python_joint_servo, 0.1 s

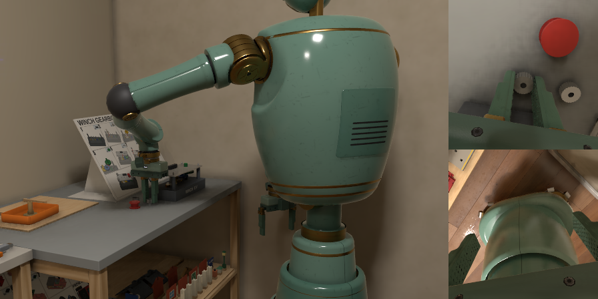R joints 5 2 -43 90 34 -107 76, 283 -39 683, 0 0 -100, 0 -100 0, 110. L joints 48 66 -72 102 90 -82 8, 392 377 818, 0 0 -100, 80 61 0, 21. Torso joints 364. Base. Camera -1004 871 1202, 87 -47 -15, -48 -88 0
right.servo_j([0.079, 0.034, -0.742, 1.572, 0.602, -1.859, 1.333])
right.gripper.move(0.110)
left.servo_j([0.845, 1.159, -1.251, 1.787, 1.565, -1.432, 0.143])
left.gripper.move(0.021)
torso.move(0.364)
base.move(0.000, 0.000, 0.000)

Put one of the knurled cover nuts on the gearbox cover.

left.servo_j([0.880, 1.192, -1.238, 1.841, 1.617, -1.489, 0.271])
left.gripper.move(0.000)
